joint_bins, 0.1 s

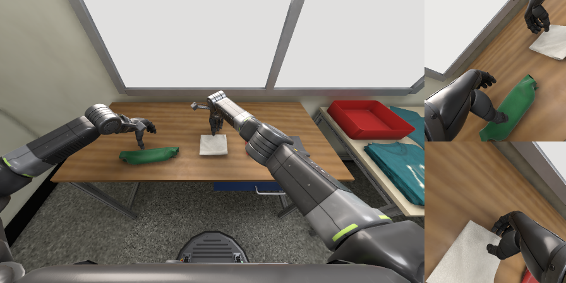R joints 72 -9 -62 23 45 -68 31, 630 -6 887, -31 -1 -95, 95 0 -31, 30, tips 15 24 125, 21 70 125, 4 69 125, -13 70 122, -28 72 110. L joints 56 62 -59 107 57 -62 32, 503 290 970, 0 0 -100, -98 21 0, 83, tips 15 2 125, 21 -96 126, 4 -95 125, -12 -96 122, -28 -97 106. Torso joints 356. Base. Head 0 49. Camera 75 2 1445, 65 0 -76, 0 -100 0

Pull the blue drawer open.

125 141 128 155 126 120 137 81 128 128 128 128 128 128 128 128 128 128 128 128 128 128 128 128 128 128 128 128 128 128 221 128 128 128 128 128 128 128 128 128 128 128 128 128 128 128 128 128 128 128 128 128
